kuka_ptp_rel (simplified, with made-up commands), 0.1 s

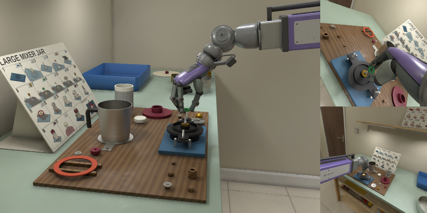R joints 6 82 38 24 -51 -41, 656 5 118, 0 0 -100, 91 42 0, 18, tips 15 31 122, 24 64 123, 6 64 123, -8 29 70, -17 31 62. Torso joints 694. Base. Camera 600 928 406, 14 -94 -30, -99 -15 2

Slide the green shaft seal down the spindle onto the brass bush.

PTP_REL {A1 0.02, A2 -0.75, A3 1.2, A4 0.27, A5 0.68, A6 -0.43}
GRIP(3.9)
